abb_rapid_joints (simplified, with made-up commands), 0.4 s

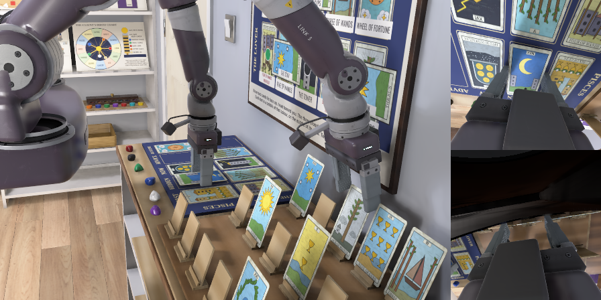R joints 11 42 24 70 5 29 -14, 589 -280 136, 25 -1 -97, -1 -100 0, 76. L joints -11 42 30 93 -1 15 11, 425 119 31, -1 0 -100, -1 -100 0, 70. Torso joints 750. Base. Camera 109 -901 481, 33 88 -34, 94 -34 2
T_ROB_R: MoveAbsJ [10.8,42.2,23.7,70.2,4.9,29.4,-14.2], v10, fine, tool0;
T_ROB_R: g_MoveTo 75.6;
T_ROB_L: MoveAbsJ [-10.9,41.8,30.0,93.3,-0.7,15.2,10.9], v10, fine, tool0;
T_ROB_L: g_MoveTo 69.6;
Set_torso [750.4];
Set_base [0.0,0.0,0.0];

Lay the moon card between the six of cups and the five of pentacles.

T_ROB_R: MoveAbsJ [10.7,42.3,23.7,70.1,4.9,29.4,-14.2], v10, fine, tool0;
T_ROB_R: g_MoveTo 68.6;
T_ROB_L: MoveAbsJ [-10.9,41.8,30.0,93.3,-0.8,15.3,10.9], v10, fine, tool0;
T_ROB_L: g_MoveTo 73.6;
Set_base [0.2,-0.1,0.0];
